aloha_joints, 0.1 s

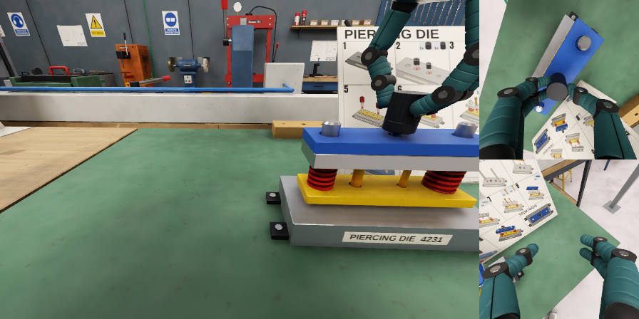R joints 124 71 -109 118 -120 51 -8, 575 -174 1072, 72 9 -69, 12 -99 0, 65, tips 0 -42 145, 12 40 147, -12 40 147. L joints 110 54 -84 100 -75 84 141, 460 102 1018, 0 0 -100, 29 96 0, 22, tips 0 19 146, 12 -20 146, -12 -21 147. Torso joints 470. Base. Head 46 26. Camera 172 66 1052, 63 65 -44, 72 -70 0
[1.925, 0.937, -1.474, 1.746, -1.303, 1.464, 2.465, 0.18, 0.000, 0.019, 0.146, 0.012, -0.020, 0.146, -0.012, -0.021, 0.147, 2.172, 1.236, -1.897, 2.055, -2.096, 0.895, -0.139, 0.51, 0.000, -0.042, 0.145, 0.012, 0.040, 0.147, -0.012, 0.040, 0.147, 0.470, 0.000, 0.000, 0.000, 0.800, 0.451]

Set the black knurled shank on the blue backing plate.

[1.922, 0.937, -1.470, 1.746, -1.305, 1.468, 2.423, 0.06, 0.000, 0.003, 0.140, 0.012, -0.009, 0.143, -0.012, -0.008, 0.143, 2.171, 1.236, -1.897, 2.055, -2.096, 0.895, -0.139, 0.52, 0.000, -0.042, 0.145, 0.012, 0.041, 0.147, -0.012, 0.041, 0.147, 0.470, 0.000, 0.000, 0.000, 0.798, 0.451]
